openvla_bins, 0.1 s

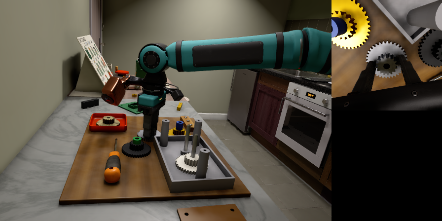R -48 62 740, -9 94 32, -33 27 -90, 47. Camera 334, 9 -94 -32

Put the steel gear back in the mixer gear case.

128 128 128 128 128 128 16
